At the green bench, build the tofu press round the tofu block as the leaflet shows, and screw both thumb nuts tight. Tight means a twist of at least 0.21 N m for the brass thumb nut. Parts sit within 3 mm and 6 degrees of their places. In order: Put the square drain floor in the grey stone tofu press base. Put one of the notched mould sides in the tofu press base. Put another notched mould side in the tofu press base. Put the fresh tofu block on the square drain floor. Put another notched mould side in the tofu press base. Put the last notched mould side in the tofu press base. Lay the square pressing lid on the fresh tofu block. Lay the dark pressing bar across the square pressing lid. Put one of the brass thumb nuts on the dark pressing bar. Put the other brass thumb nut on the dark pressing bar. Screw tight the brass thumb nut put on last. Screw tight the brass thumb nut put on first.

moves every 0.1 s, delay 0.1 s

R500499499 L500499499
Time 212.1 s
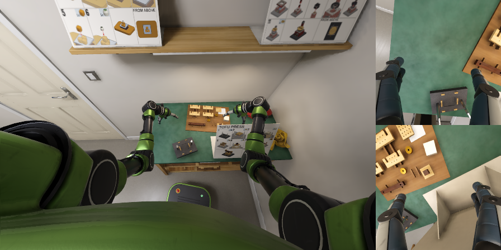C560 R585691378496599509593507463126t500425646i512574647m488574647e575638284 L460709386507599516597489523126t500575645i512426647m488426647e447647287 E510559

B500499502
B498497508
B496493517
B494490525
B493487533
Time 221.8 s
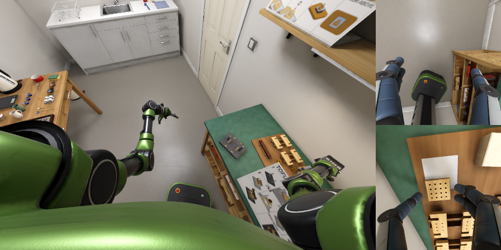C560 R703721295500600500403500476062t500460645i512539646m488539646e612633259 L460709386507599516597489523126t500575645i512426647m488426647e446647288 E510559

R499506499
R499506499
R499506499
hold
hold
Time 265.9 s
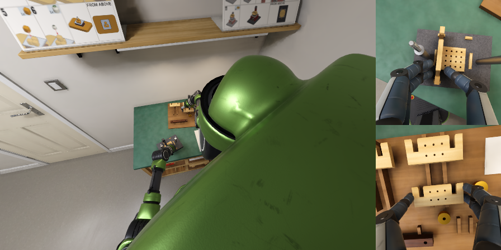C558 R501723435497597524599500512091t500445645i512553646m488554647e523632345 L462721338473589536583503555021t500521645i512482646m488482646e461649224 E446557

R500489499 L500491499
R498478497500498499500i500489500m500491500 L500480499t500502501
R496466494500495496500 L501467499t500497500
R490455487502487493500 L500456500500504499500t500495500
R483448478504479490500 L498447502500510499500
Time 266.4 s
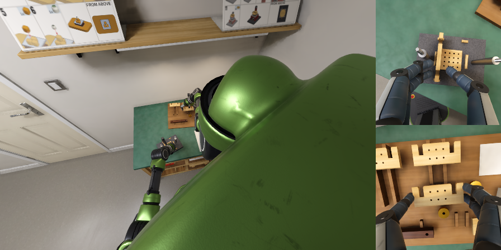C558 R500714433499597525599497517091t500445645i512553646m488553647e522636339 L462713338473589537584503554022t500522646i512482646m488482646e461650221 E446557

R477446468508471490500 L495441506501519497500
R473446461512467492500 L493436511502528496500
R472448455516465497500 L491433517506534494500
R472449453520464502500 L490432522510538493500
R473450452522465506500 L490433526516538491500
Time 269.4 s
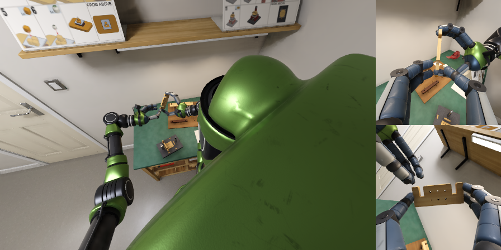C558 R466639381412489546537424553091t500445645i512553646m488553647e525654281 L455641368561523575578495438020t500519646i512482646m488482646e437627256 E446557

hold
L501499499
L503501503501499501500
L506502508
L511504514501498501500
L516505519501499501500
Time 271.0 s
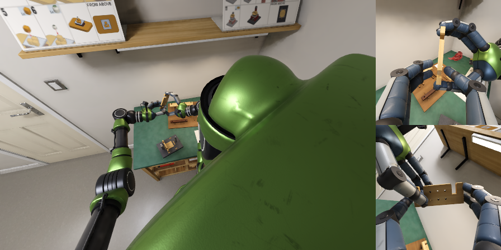C558 R466639381412489546537424553091t500445645i512553646m488553647e525654281 L462644377560523577579497439019t500518646i512482646m488483646e439620263 E446557

Lt500494500i500504500m500504500
Lt500494500i500505500m500504500
Lt500499499m500504500
Lt500500499i500505500m500504500
Li500505500m500505500
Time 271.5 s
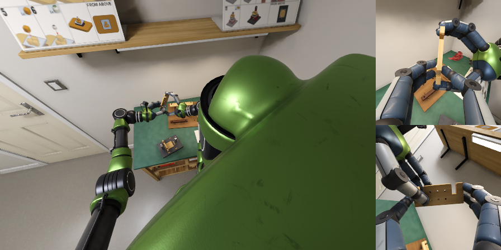C558 R466639381412489546537424553091t500445645i512553646m488553647e525654281 L462644377560523577579497439007t500513646i512489646m488489646e439620263 E446557

Li500505500m500505500
Li500502500m500505500
Lt500498499m500501499
Lt500493497i500505498m500504498
Lt500488495i500508496m500507496
Lt500487495i500510496m500509496
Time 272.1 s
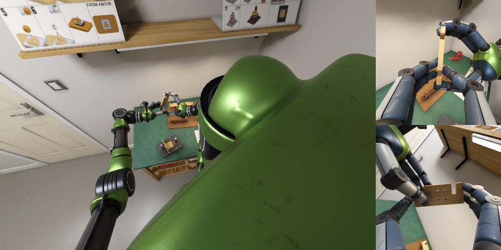C558 R466639381412489546537424553091t500445645i512553646m488553647e525654281 L462644377560523577579497439004t500513645i512492647m488492646e439620263 E446557

hold
Li500509496
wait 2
Rt500506500i500495500m500495500
Rt500501500i500500501m500500501
Rt500498500i500501500m500502500
Rt500497500i500503500m500503500
Rt500496500i500504500m500504500
Rt500494500i500507500m500506500
Rt500496500
hold
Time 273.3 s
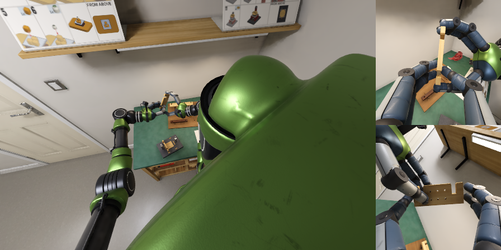C558 R466639381412489546537424553104t500439645i512559647m488559647e525654281 L461644377560523577579497439003t500512645i512492646m488492646e439620263 E446557

Ri500501500
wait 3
R503499497
R506500495
R513501491
R521502487
R524502485
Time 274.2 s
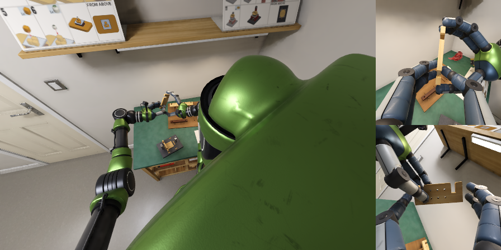C558 R469639379412489546537424553106t500438645i512561647m488561647e525654279 L462644377560523577579497439003t500512645i512492646m488492646e439620263 E446557

R521501487
R515500490
hold
hold
hold
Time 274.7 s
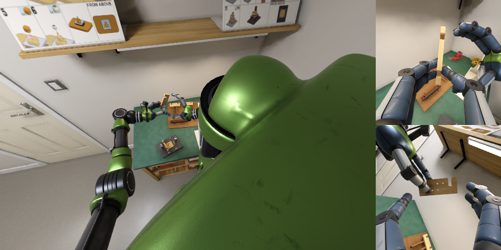C558 R475640376412489546537424553106t500438645i512561647m488561647e524654276 L461644378560523577579497439003t500512645i512492646m488492646e439620263 E446557

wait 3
R500500498
hold
R500500498 Lt500490496i500510495
hold
hold
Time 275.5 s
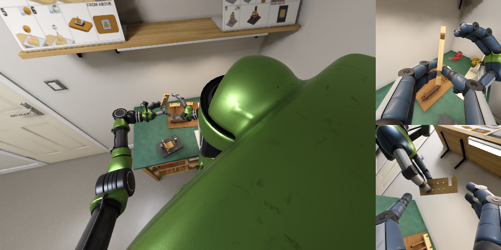C558 R475640376412489546537424553106t500438645i512561647m488561647e524654276 L462644377560523577579497439003t500512645i512492646m488492646e439620263 E446557

R502504503501502495500t500509500i500492500m500492500
R505510510501504489500t500512500i500488500m500488500
R509520522502507480500t500512500i500488500m500489500
R513529532503510471500t500512500i500488500m500488500
R519536540503511464500t500512500i500488500m500488500
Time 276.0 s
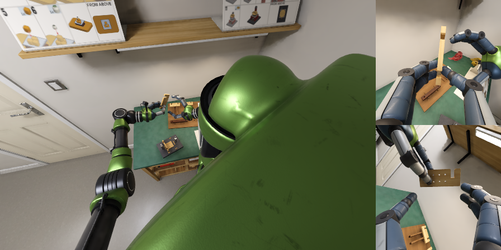C558 R477645380413500550529418550083t500450645i512550647m488550647e524654277 L461644378560523577579497439003t500512645i512492646m488492646e439620263 E446557

R525539543503510459500t500512500i500488500m500488500
R532539543502508457500t500501500i500499500m500499500
R537538542501505456500t500505500i500496500m500497500 L501500497500499500500
R542536540500502456500i500497500m500497500 L501505494497497501500
R546536539499499457500t500505500i500495500m500495500 L502513491493494502500
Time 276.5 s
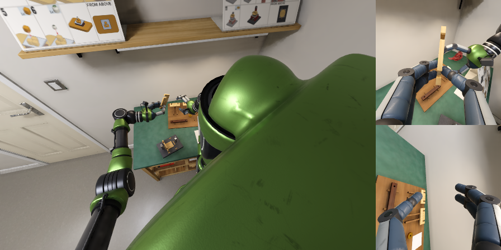C558 R490663400434545560481413545060t500462645i512539647m488539647e525654293 L462644377559524577580497440003t500512645i512492646m488492646e440621262 E446557

R549535536497496458500t500501500i500499500m500499500 L504526484485489504500
R552535534495493459500t500505499i500496499m500496499 L507537478479483506500
R554535532493490461500t500501500i500498500m500498500 L509546472474478508500
R555535530492487463500t500504500i500497500m500497500 L511549469472475509500
R555536528490485466500t500499500i500499500m500499500 L512550469472472509500
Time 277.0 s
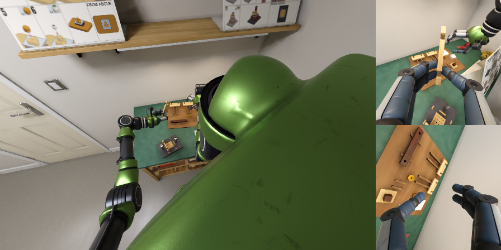C558 R511679414462577551434439543052t500466645i512535646m488535647e524650311 L464660370538550578592490461003t500512645i512492646m488492646e447635249 E446557

R555538527489483467500t500499500 L513550469472470509500
R553541527488480470500 L514550470474469508500
R552544526488478471500 L515550470475468508500
R549548525488476474500 L516550469476467507500
R545551523488475476500 L517550469478465506500
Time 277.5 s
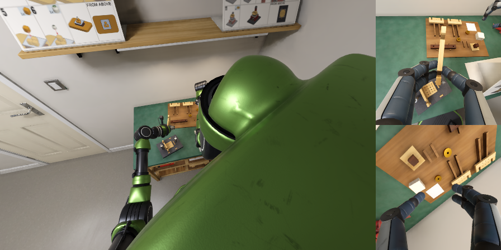C558 R532696426487594531406478527052t500465645i512534646m488534646e524644327 L468681358501579561600494506003t500512645i512492646m488492646e457644236 E446557

R537552520489476481500 L518551469480465504500
R528551516491479485500 L518552470483466503500
R518542510494485491500 L516552474487471501500
R510531504497491495500 L512552479491477500500
R504518500 L507550486495486499500
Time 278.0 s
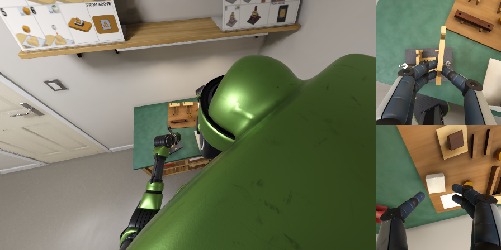C558 R543715432499598517400499502052t500465645i512534646m488534646e525636339 L474703347477590536588504548003t500512645i512492646m488492646e464646232 E446557

L504546491497493500500
L501536495499497500500
L501526497
L500515499
hold
